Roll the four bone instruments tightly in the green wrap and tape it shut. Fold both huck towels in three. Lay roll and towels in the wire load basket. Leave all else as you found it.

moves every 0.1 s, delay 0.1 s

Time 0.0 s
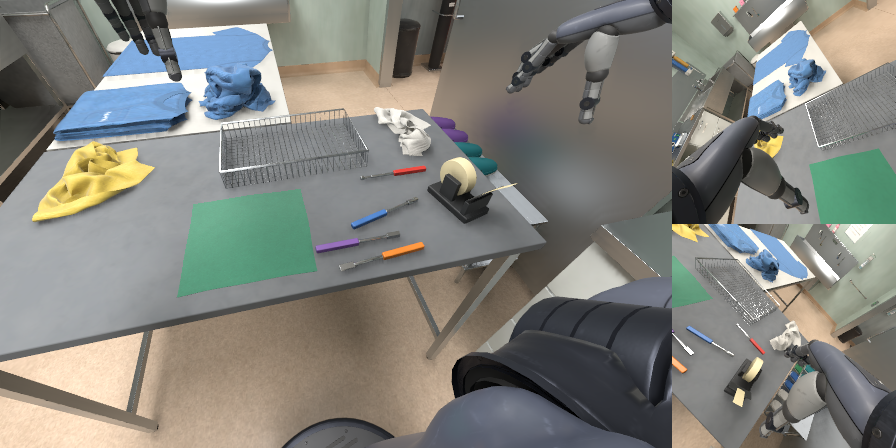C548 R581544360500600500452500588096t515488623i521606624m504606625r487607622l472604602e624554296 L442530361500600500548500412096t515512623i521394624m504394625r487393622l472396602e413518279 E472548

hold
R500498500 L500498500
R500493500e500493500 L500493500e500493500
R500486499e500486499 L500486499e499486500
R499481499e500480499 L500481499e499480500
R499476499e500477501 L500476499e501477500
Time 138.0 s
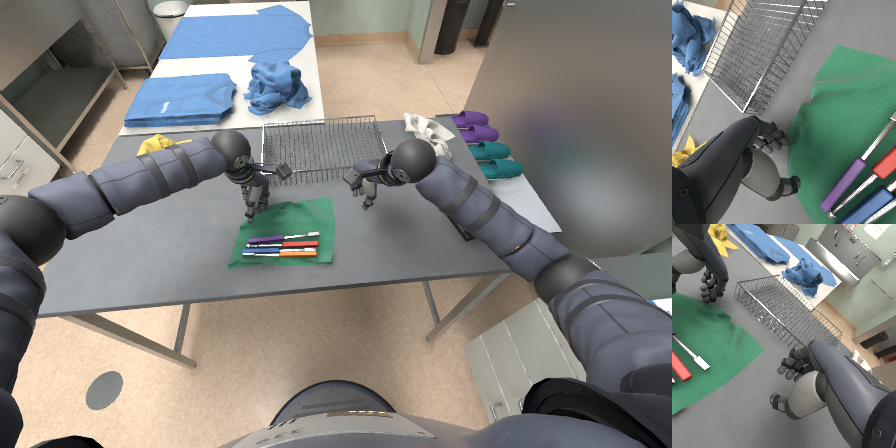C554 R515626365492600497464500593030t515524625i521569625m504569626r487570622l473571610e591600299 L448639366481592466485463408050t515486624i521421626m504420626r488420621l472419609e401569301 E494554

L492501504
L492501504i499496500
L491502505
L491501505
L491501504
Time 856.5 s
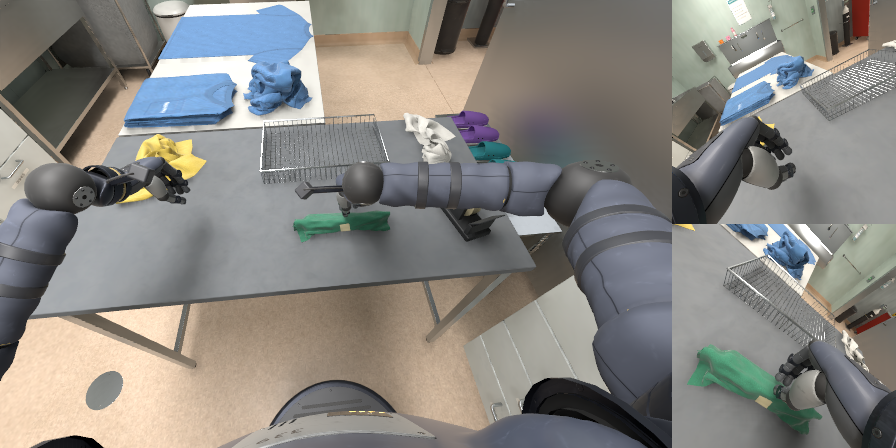C554 R505633361500600500490500600004t515537624i521556625m504556625r487556622l472559609e586572319 L414612355523595519510517402012t515466624i521440626m504440625r487439621l473437609e381598250 E494554

L493497497501500500500
hold
R500500500 L500501500
L500500500
hold
R500502500500499500500
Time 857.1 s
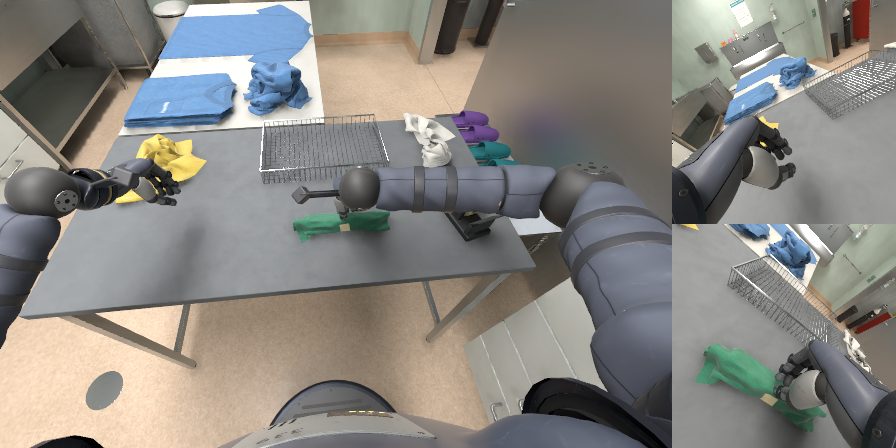C554 R504633360500600500490500600004t515537624i521556625m504556625r487556622l472559609e585572319 L412611354523595520510518402012t515466624i521440626m504440625r487439621l473437609e380597249 E494554

R501505500
R501505500
R501505500
R500505500
R500504500
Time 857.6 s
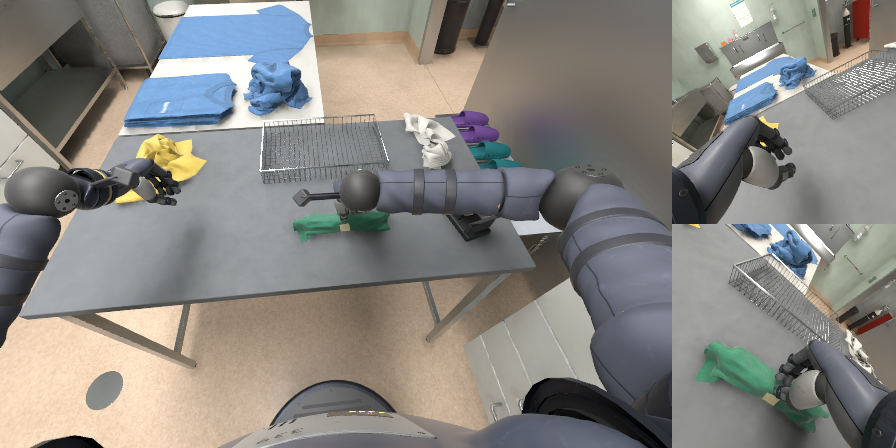C554 R504636360500600500489500599004t515537624i521556625m504556625r487556622l472559609e585573318 L412611354523595520510518402012t515466624i521440626m504440625r487439621l473437609e380597249 E494554

hold
R500501500
hold
Rm500501500
hold
R500502499
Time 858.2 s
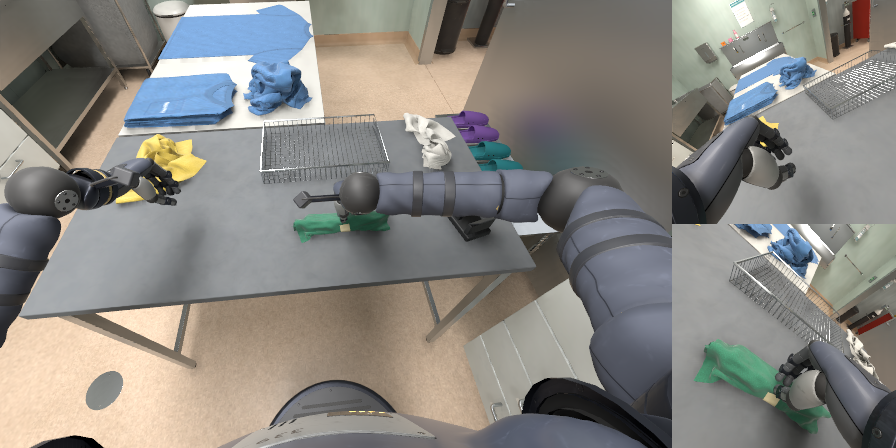C554 R504636360500600500489500599004t515538624i521556625m504556625r487556622l472559609e585574318 L412611354523595520510518402012t515466624i521440626m504440625r487439622l473437609e380597249 E494554

R500503499
R501503500
R501504500
Rm500500501
hold
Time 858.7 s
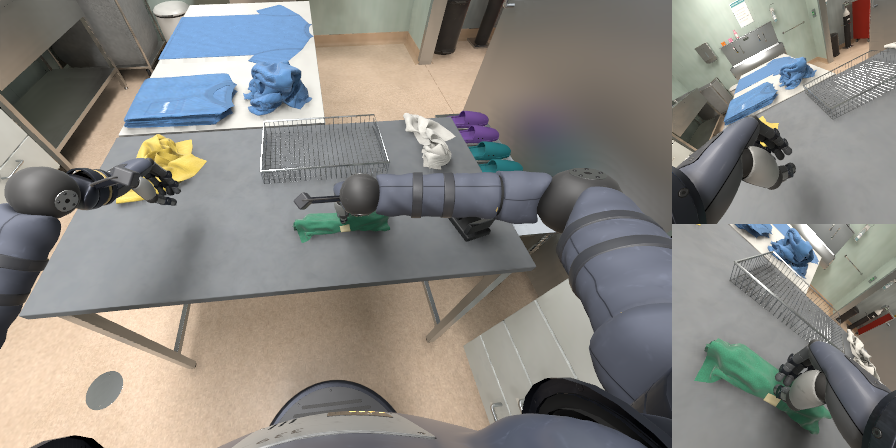C554 R504637360500600500489500599004t515538624i521556625m504556625r487556622l472559609e585574318 L412611354523595520510518402012t515466624i521440626m504440625r487439621l473437609e380597249 E494554

R501504500
Rt500499500
hold
hold
R501504500
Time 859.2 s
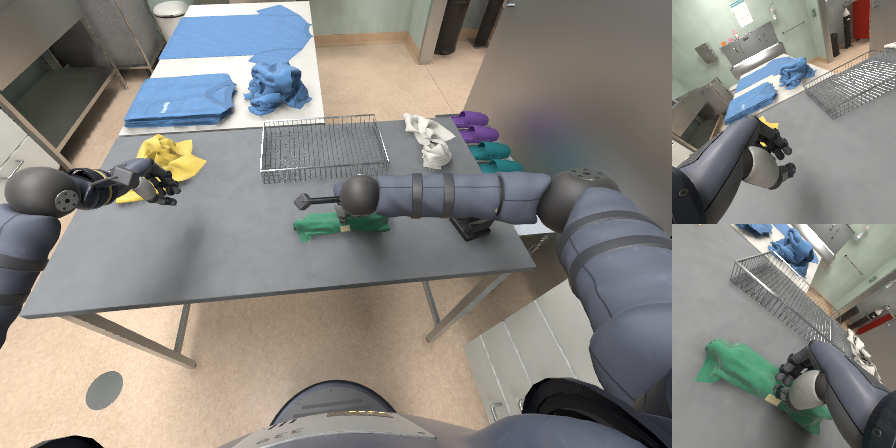C554 R504637360500600500489500599003t515538624i521556625m504556625r487556622l472559609e585574318 L412611354523595520510518402012t515466624i521440626m504440625r487439621l473437609e380597249 E494554

Rm500501500
hold
hold
Rt499499501
hold
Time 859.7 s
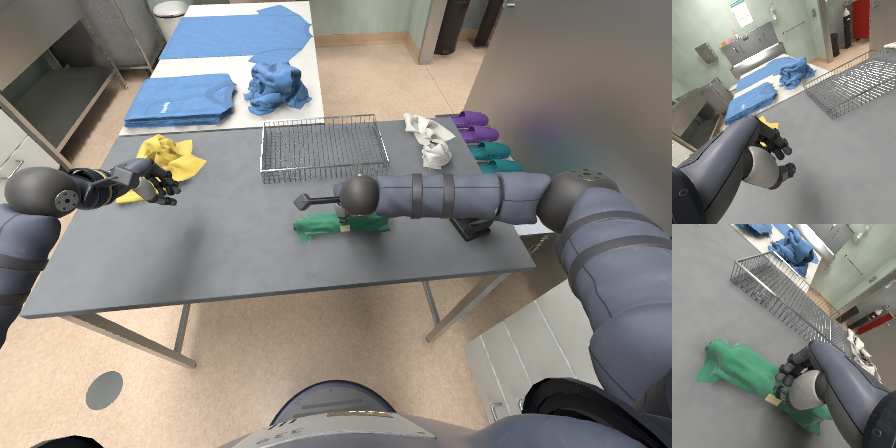C554 R504638360500600500489500599003t515538624i521556625m504556625r487556622l472559609e585574318 L412611354523595520510518402012t515466624i521440626m504440625r487439621l473437609e380597249 E494554

hold
Ri500501501
hold
hold
Ri500502500m500501501
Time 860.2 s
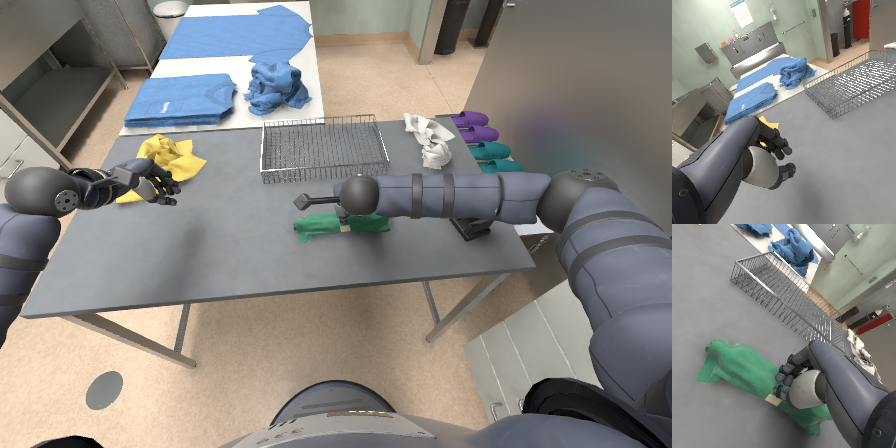C554 R504637360500600500489500599003t515538625i521556626m504556625r487556622l472559609e585574318 L412611354523595520510518402012t515466624i521440626m504440625r487439621l473437609e380597249 E494554

R502500501t499498500
R502493501
R506484501
R511477501501500501500t500500499i500499500
R518477500501500503500t501501500
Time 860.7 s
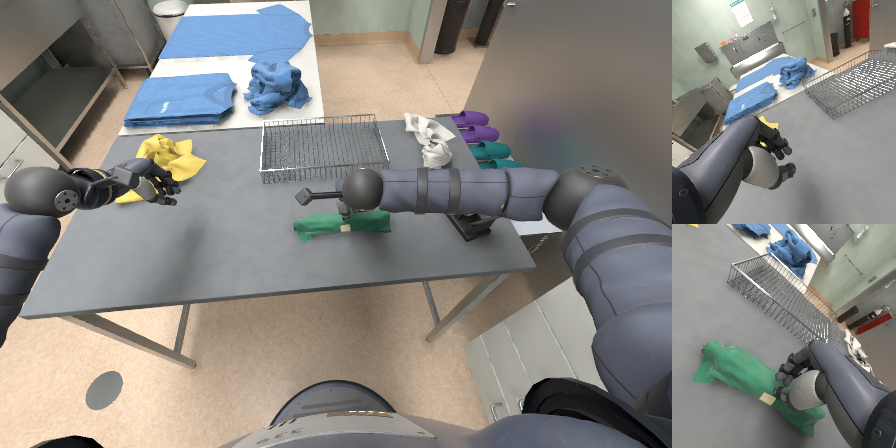C554 R507631360499600500489499599006t514536624i521557626m504557626r487556622l472559609e589572318 L412611354524595520510518402012t515466624i521440626m504440625r487439621l473437609e380597248 E494554

R526481499501500505500m500499500
R530484499501500506500m500499499e536488483
R531485499502500506500
R531485499502500506500
R531486499502500506500
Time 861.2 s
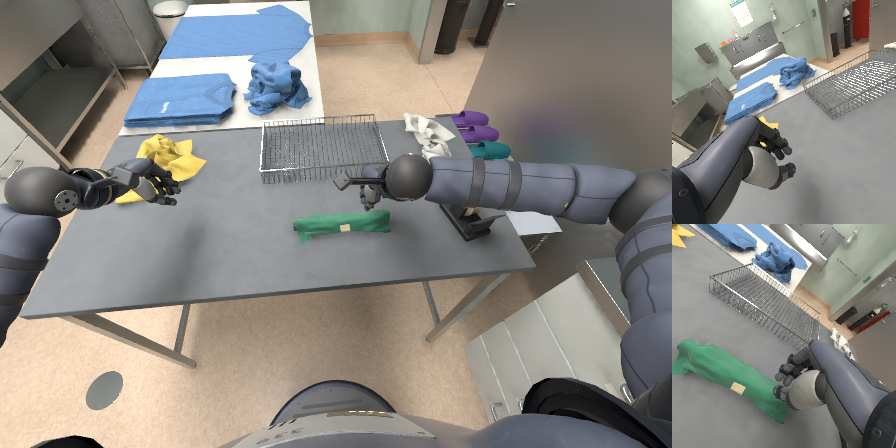C554 R521622360489599503490495599004t515537625i521556626m504556625r487556622l472559609e606566308 L412611354523595520510518402012t515466624i521440626m504440625r487439621l473437609e379597249 E494554

R529486499502500506500
R527487499501500506500
R522489499501499505500
R516492499501499503500
R510495500
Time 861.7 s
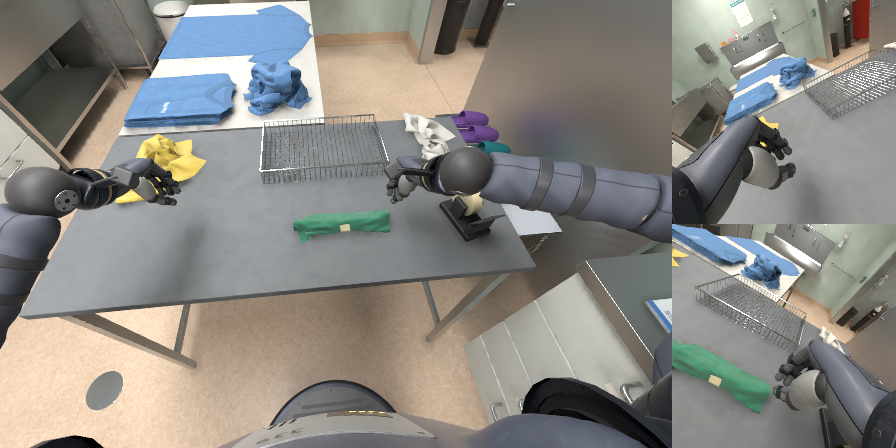C554 R534616359480598506489492599004t515537625i521556626m504556625r487556622l472559609e619562297 L412611354523595520510518402012t515466624i521440626m504440625r487439621l473437609e379597249 E494554

R504498501500500501500
hold
hold
hold
B504500500
B515500500
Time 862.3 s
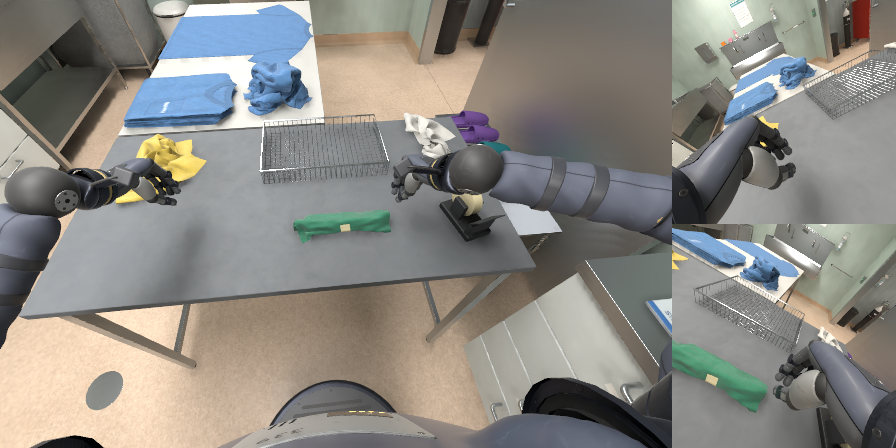C554 R535615360479598506489492599004t515537625i521556626m504556625r487556622l472559609e620562296 L412611354523595520510518402012t515466624i521440626m504440625r487439621l473437609e379597249 E494554

R500501501 B530500500
B544500500
B553500500
B555500499
B552500499
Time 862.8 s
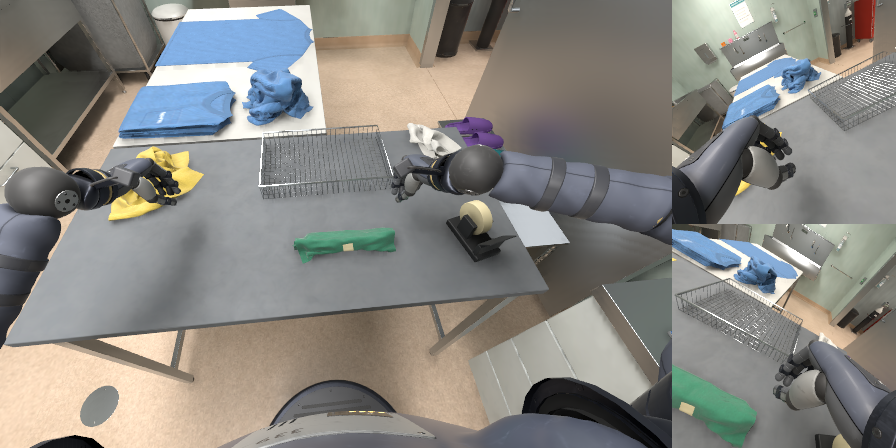C554 R535616359479598506489492599004t515537625i521556626m504556625r487556622l472559609e620562298 L412611354523595520510518402012t515466624i521440626m504440625r487439621l473437609e379597251 E494554

B544500500
B532500500
B516500500
hold
hold
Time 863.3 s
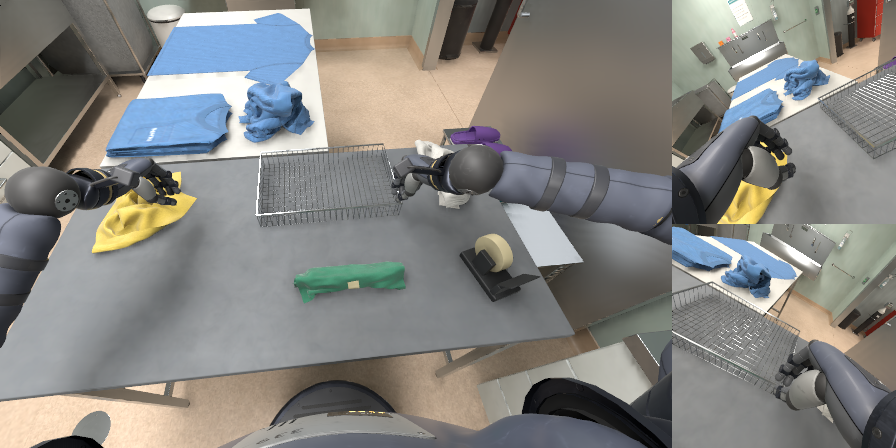C554 R535616359479598505489492599004t515537625i521556626m504556625r487556622l472559609e620562294 L412612353524595519510517402012t515466624i521440626m504440625r487439621l473437609e380597247 E494554

hold
hold
hold
hold
hold
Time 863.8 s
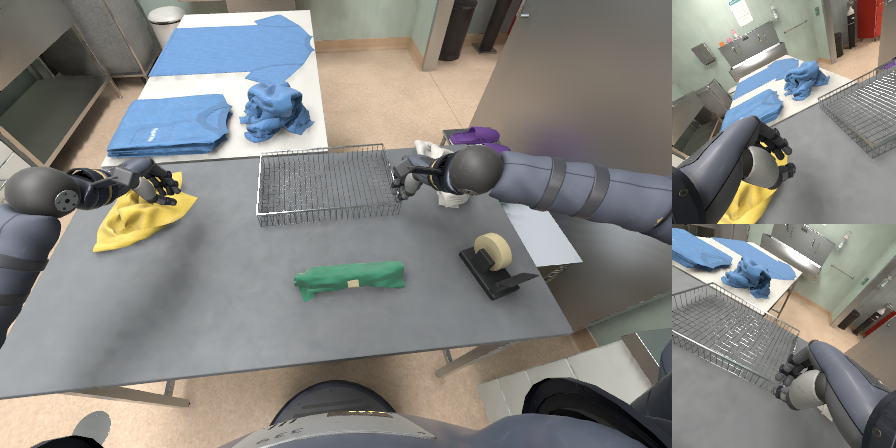C554 R535616359479598506489492599004t515537625i521556626m504556625r487556622l472559609e620562295 L412611354523595520510518402012t515466624i521440626m504440625r487439621l473437609e380597248 E494554

R508499504501499499500t500499500i500501500m500502501r500502500l500502500
R517499512t500491500i500510500m500510501r500509500l500508500
R526499520501499498500t500485500i500515500m500513500r501511500l500512500
R532499524502498497500m500512500r501509500l501510500
R535498525502497497500r500508500l500508500
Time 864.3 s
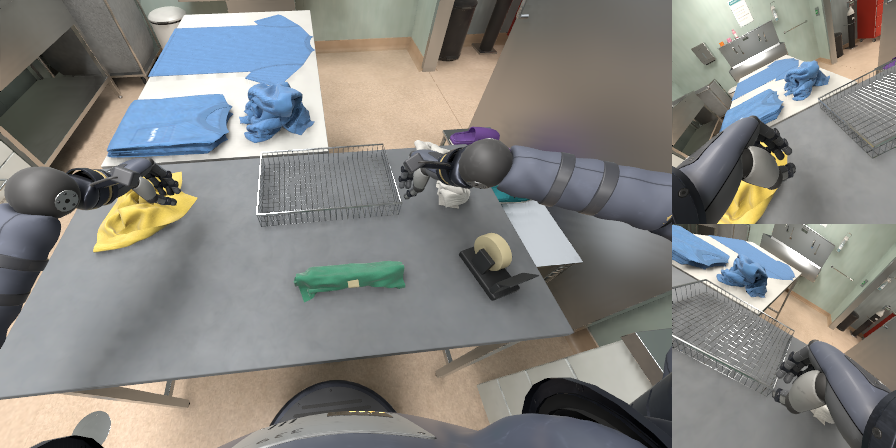C554 R544615366481598507487491599025t515527625i521567626m504566625r488565622l472568609e623560292 L412611354523595520510518402012t515466624i521440626m504440625r487439621l473437609e380597248 E494554

R535498524502498497500
R535499524503498497500
R535499525503498497500
R535499526502498496500e501493500
R534499526502498496500
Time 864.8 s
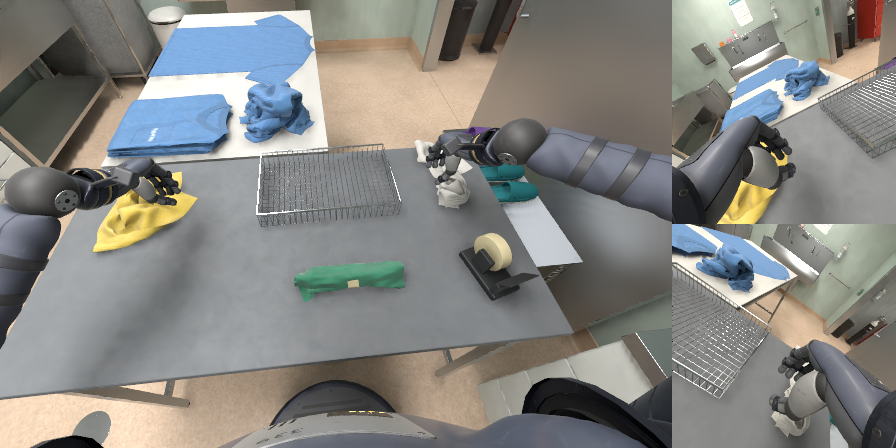C554 R563615379487599510482487598034t515522625i521571626m504571626r487572622l472574609e625557290 L412611354523595520510518402012t515466624i521440626m504440625r487439621l473437609e380597249 E494554

R532502526502498497500
R530506527501498497500
R528510529499498497500
R526513531498499497500
R525515532499499497500
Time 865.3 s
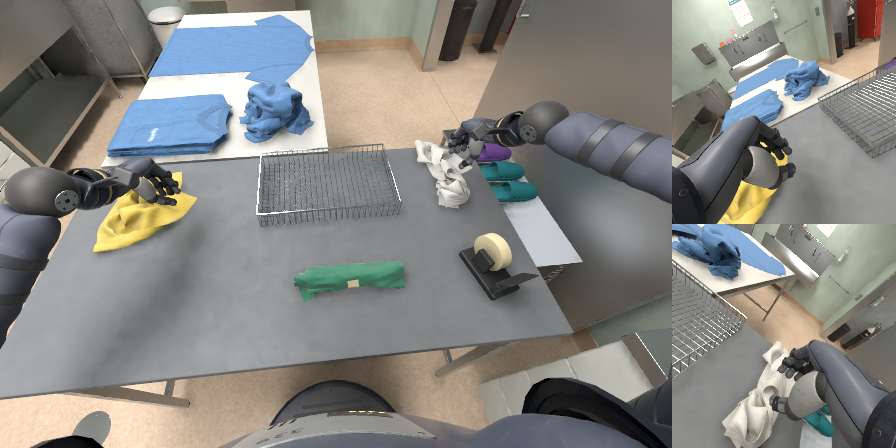C554 R580618395492599510478488597034t515522625i521571626m504571626r487572622l472574609e621558296 L412611354523595520510518402012t515466624i521440626m504440625r487439621l473437609e379597249 E494554

R524516531499499497500
R523515529498499497500
R521512526
R517509520499500498500
R512507514
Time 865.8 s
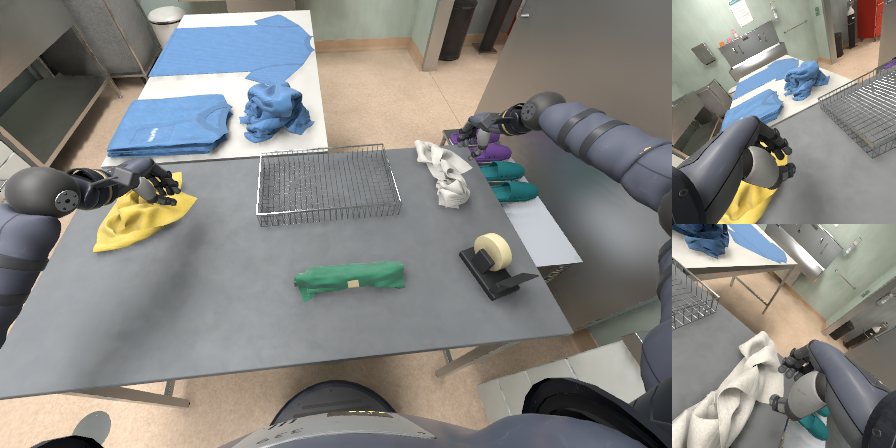C554 R592625410495600507476492597034t515522625i521571626m504571626r487572622l472574609e609564307 L412611354523595520510518402012t515466624i521440626m504440625r487439621l473437609e380597248 E494554

R506503507
R503501502
R501500500
hold
hold
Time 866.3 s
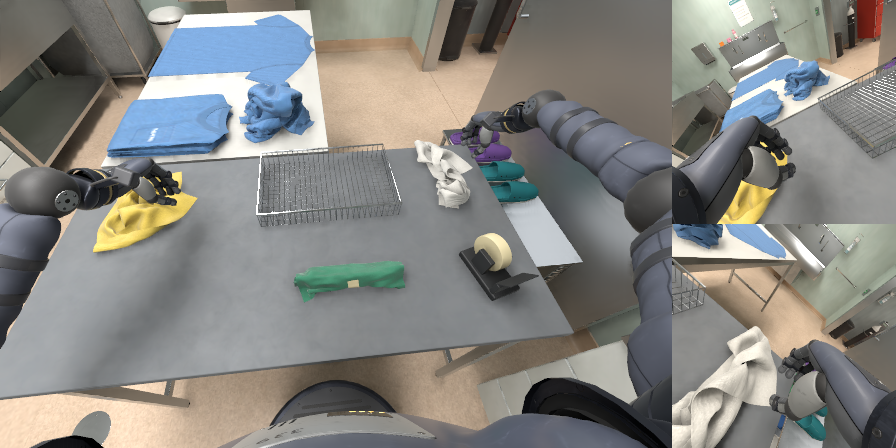C554 R594627413496600506476493597034t515522625i521571626m504571626r487572622l472574609e606565309 L412611354523595520510518402012t515466624i521440626m504440625r487439621l473437609e379597249 E494554

R500499500
Re502500500 L500499500e499504502
Re504503499 Le498508504
R500499500e505507499 Le497510505
Re504508498 Le497511506
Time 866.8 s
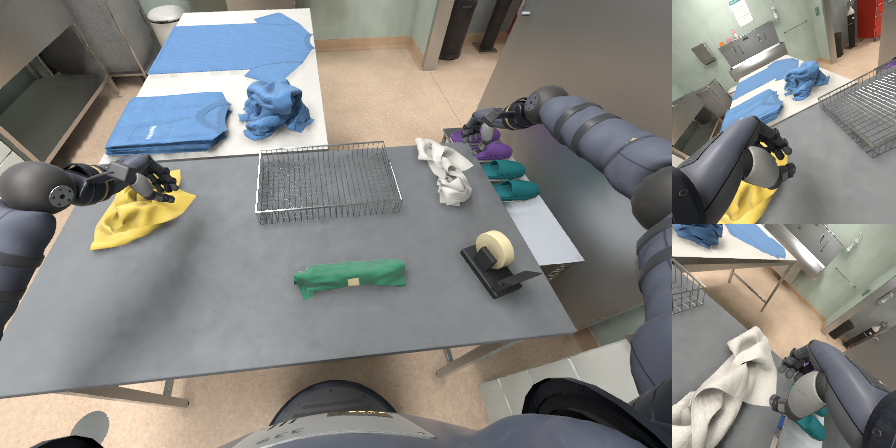C554 R594623413497600507476493597034t515522625i521571626m504571626r487572622l472574609e607562309 L412607354523595520510518402012t515466624i521440626m504440625r487439621l473437609e379596250 E494554

Re504509498 Le497512507
Re504510498 Le497512507
Re503510499 Le497512507
R500500500500499500500e503510499 Le497511507
Re502509499 L500500500e498510506
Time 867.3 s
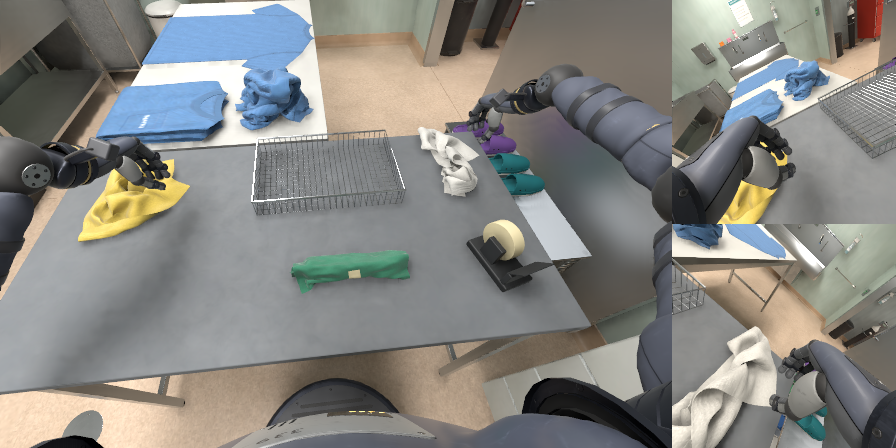C554 R594613413497600507476493597034t515522625i521571626m504571626r487572622l472574609e609557308 L412597354523595520510518402012t515466624i521440626m504440625r487439621l473437609e377592254 E494554

Re502507499 Le499507504
hold
hold
hold
hold
R499504501500499500500t500501500i500499500
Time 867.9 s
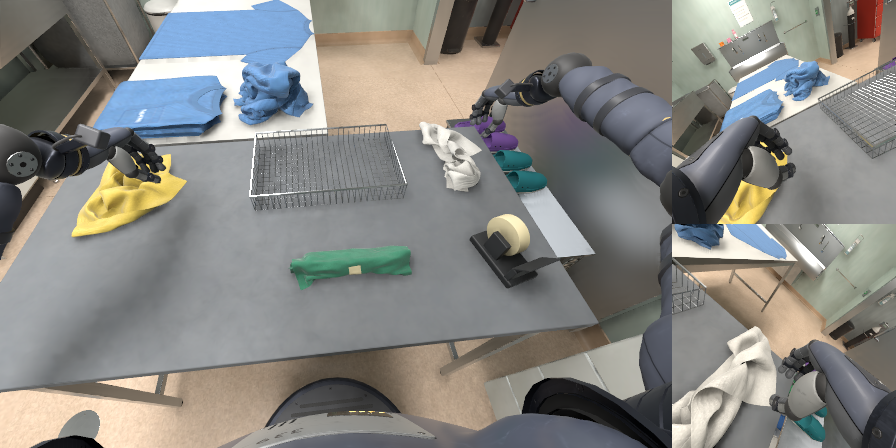C554 R594610413497600507475493597034t515522625i521571626m504571626r487572622l472574609e609556308 L412594354523595520510518402012t515466624i521440626m504440625r487439621l473437609e377591255 E494554

R499508503499498500500
R499512504499496500500
R499514505499495501500
R499514506499495501500
R499514506499495500500
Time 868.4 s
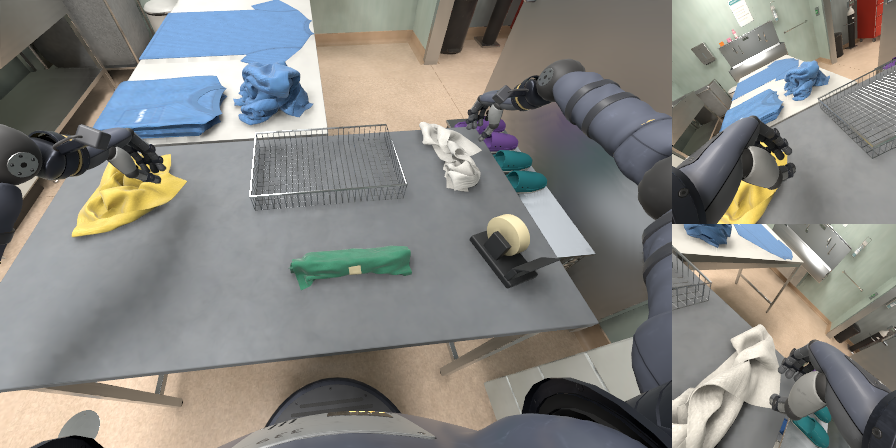C554 R594615415495600505470494595033t515523625i521570626m504571626r487572622l472574609e603560312 L412594354523595520510518402012t515466624i521440626m504440625r487439621l473437609e377591255 E494554

R499515503499497500500
R499515502
R500514501
R501513500
R500510500
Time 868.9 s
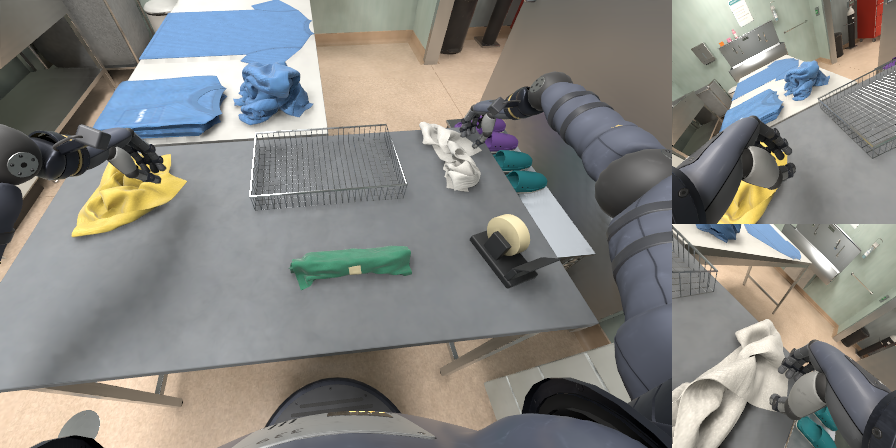C554 R593623416495600503466495594033t515523625i521570626m504571626r487572622l472574609e597564315 L412594354523595520510518402012t515466624i521440626m504440625r487439621l473437609e377591255 E494554

R500507500
R500504500
hold
R500500500
hold
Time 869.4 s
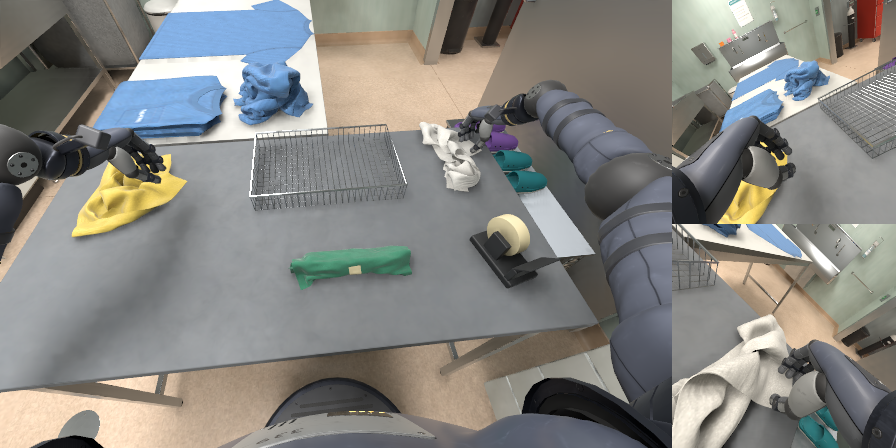C554 R593625416495600504466495594033t515523625i521570626m504571626r487572622l472574609e596565316 L412594354523595520510518402012t515466624i521440626m504440625r487439621l473437609e377591255 E494554

hold
R500501500
R501501501500499500500
R501502501
hold
R500503500
hold
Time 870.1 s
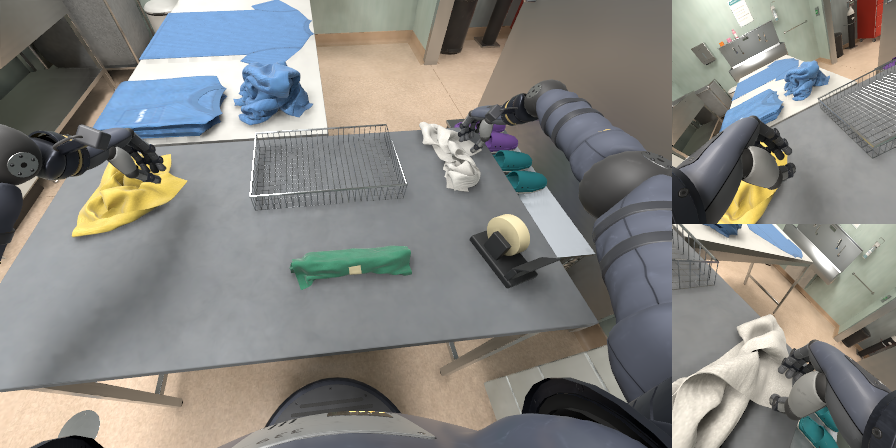C554 R594626417495600503465495594033t515523625i521570626m504571626r487572622l472574609e595565317 L412594354523595520510518402012t515466624i521440626m504440625r487439621l473437609e377591255 E494554

hold
hold
R500503500t499500500
hold
Rt500500499
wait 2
R500503500
R500504500
hold
Rt500501501
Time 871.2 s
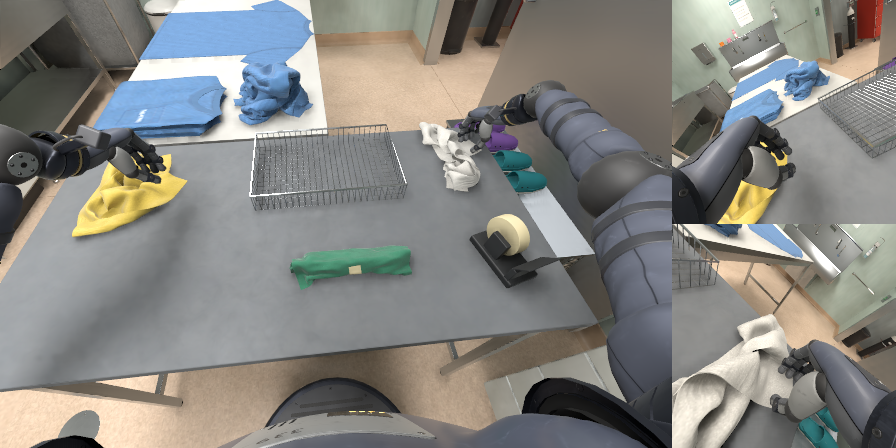C554 R594626417495600503465495594033t515522624i521570626m504571626r487572622l472574609e594565317 L412594354523595520510518402012t515466624i521440626m504440625r487439621l473437609e377591255 E494554

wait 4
Rt500505500i500494500m500494500r500495500l500495500
hold
Ri500494500m500494500r500495500l500495500
Rt501504500i500494500m500494500r500495500l500495500
Rt501504500i500494500m500494500r500495500l500495500
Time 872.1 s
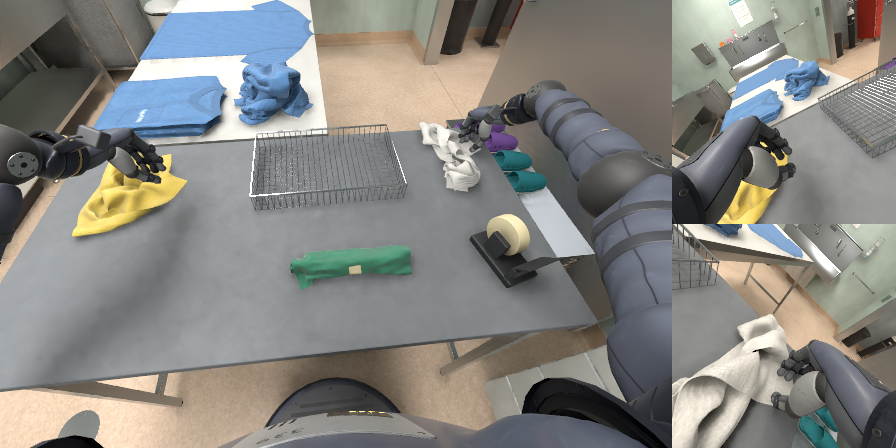C554 R593626417495600503465495594023t514527624i521564626m504565626r487566622l472568609e594565317 L412594354523595520510518402012t515466624i521440626m504440625r487439621l473437609e377591255 E494554

Rt500504500i500493499m500494499r500495500l501494500
Rt500504500i500493499m500494499r500495500l501494500
Rt500504500i500494500m500494500r500495500l500495500
Rt500504500i500496500r500495500l500495500
R501505500t500505500i500495500m500495500r500494500l500495500
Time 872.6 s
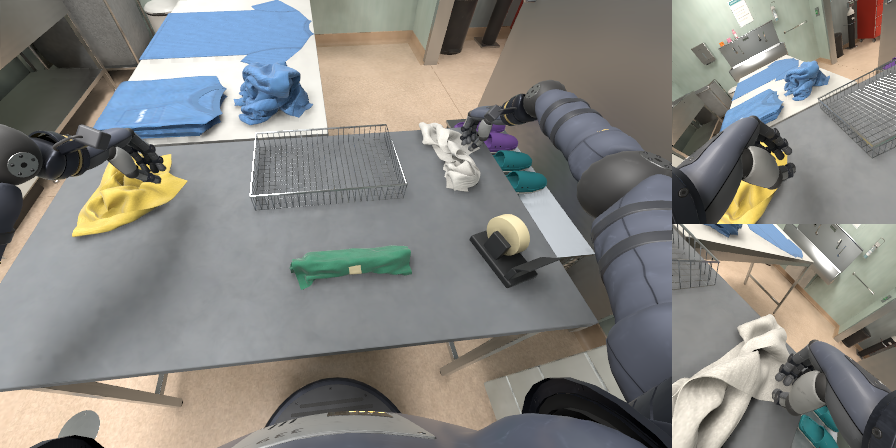C554 R593626417495600503465495594008t515532624i521554626m504555625r487558622l472560609e594565317 L412594354523595520510518402012t515466624i521440626m504440625r487439621l473437609e377591255 E494554

Rt500505500i500495500m500494500r500494500l500495500
Rt500505500i500495499r500494500l500494500
Rt500505500i500495499m500495500r500494500l500494500
Rt500505500r500495500l500495500
Rt500505500
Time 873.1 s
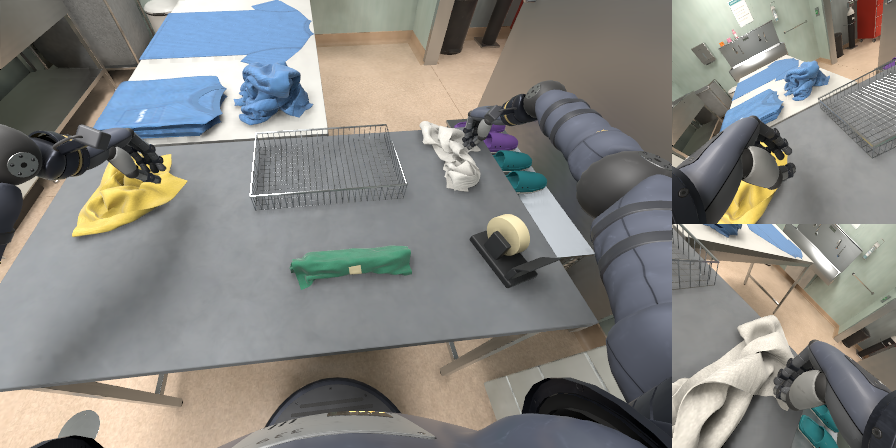C554 R593626417495600504465495594000t515538625i521549625m504548626r487549622l472551610e594565317 L412594354524595520510518402012t515466624i521440626m504440625r487439621l473437609e377591255 E494554

Rt500506500
Rt500507499
Rt500508499
Rt501506498m500498499
Rt502510496i499494498m500497498
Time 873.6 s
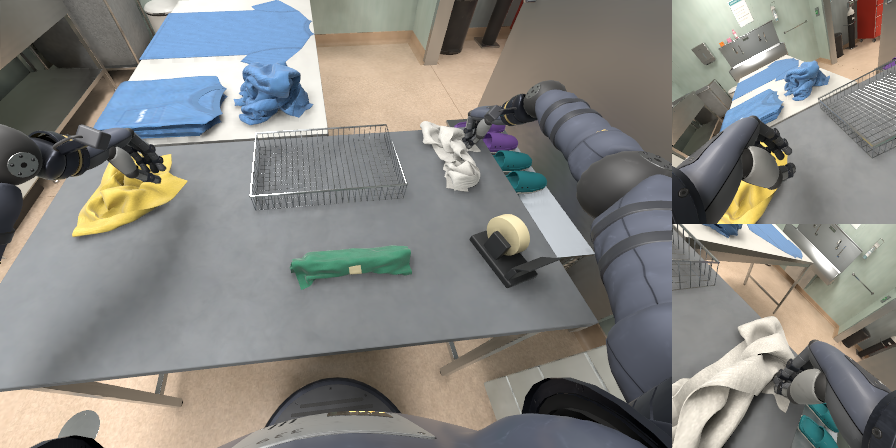C554 R593626417495600504465495594000t514541625i522550626m504547626r487547622l472549609e594565317 L412594354524595520510518402012t515466624i521440626m504440625r487439621l473437609e377591255 E494554

Rt502513495i499492497m500496498
R500504500
hold
R501504499t502511496
R501505499m501498499
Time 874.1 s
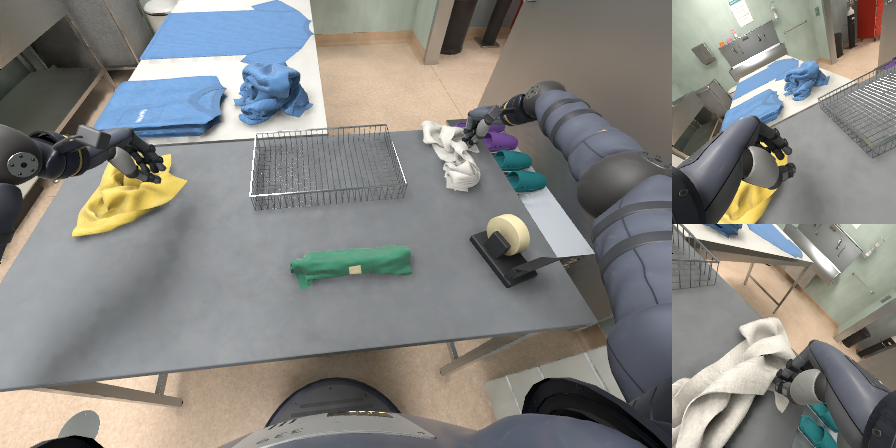C554 R593626417495600504465495594000t514543624i522550626m503546625r487547622l472549609e595565317 L412594354523595520510518402012t515466624i521440626m504440625r487439621l473437609e377591255 E494554

hold
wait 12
R500504500
hold
hold
hold
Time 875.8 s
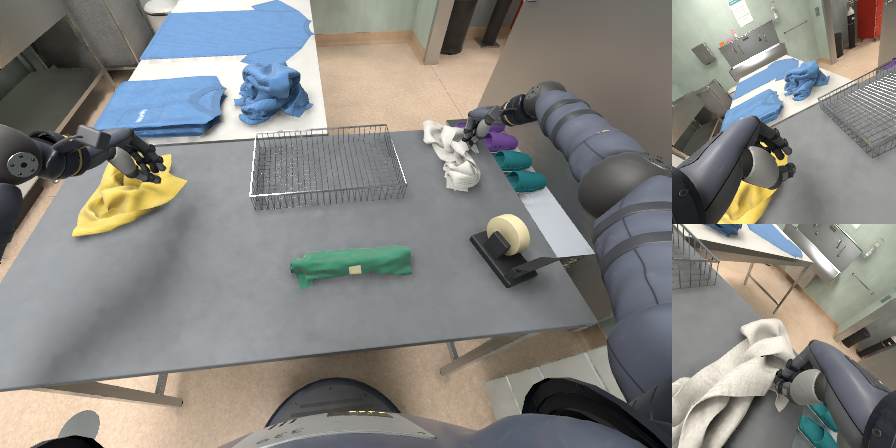C554 R594626417495600504465495594000t514543624i522551626m504545625r487547622l472549609e595565317 L412594354523595520510518402012t515466624i521440626m504440625r487439621l473437609e377591255 E494554

Rt502516493i498489495m500497498
Rt503524489i497484493m501494497
Rt503525489
hold
hold
Rt502522489i494487494
